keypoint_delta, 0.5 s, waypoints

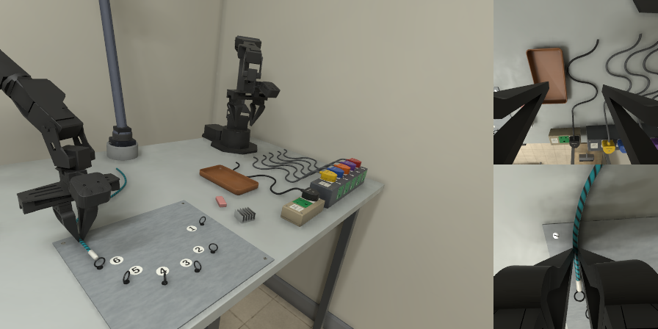R -267 346 448, 9 99 -5, 67 -2 74, 4. L 18 192 916, 0 100 -1, 74 1 67, 66. Camera 368, 5 34 94, 99 -13 0

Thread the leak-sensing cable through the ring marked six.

R519500484502500503496501496 L500500499499500500499499500
